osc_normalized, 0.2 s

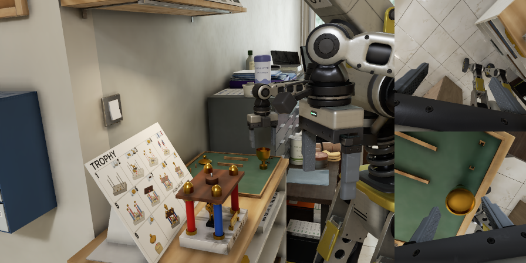R 160 -456 114, 0 0 -100, -100 -1 0, 74. L 342 344 305, 0 0 -100, 0 -100 0, 110. Base. Camera 629 843 535, -15 -96 -25, -98 17 -6

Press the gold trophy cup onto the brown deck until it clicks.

[-0.003, 0.000, -0.133, 0.000, 0.000, 0.000, -0.35, 0.000, 0.000, 0.000, 0.000, 0.000, 0.000, -1.00, 0.000, 0.000, 0.000]
